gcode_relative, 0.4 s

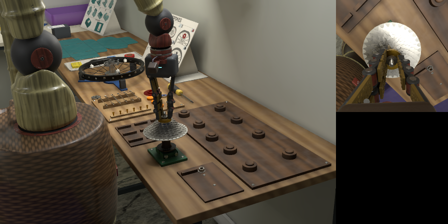R 381 52 954, -1 0 -100, 84 -55 0, 20. Camera -1 -1190 1487, 28 88 -38, 94 -32 -6

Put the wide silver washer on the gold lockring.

G91 G1 X-0.4 Y-0.2 Z0.0 A0.0 B0.0 C0.0 S35.0
